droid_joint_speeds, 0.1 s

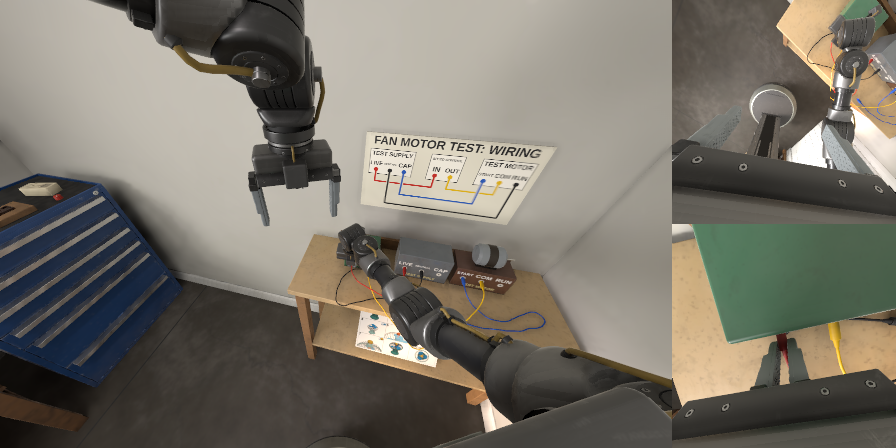R joints 40 0 -16 52 -5 -79 42, 691 -212 57, 24 -11 -96, -41 -91 1, 11. L joints 144 -7 -120 91 -50 53 -167, 457 -26 525, 0 0 -100, 0 -100 0, 110. Torso joints 866. Camera 134 -19 771, 74 -17 -65, -22 -98 0

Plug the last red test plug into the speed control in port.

[-0.02, 0.00, 0.01, 0.02, -0.01, 0.00, 0.00, 0.71, 0.00, 0.00, 0.00, 0.01, 0.00, 0.00, 0.00, 0.00, 0.000]
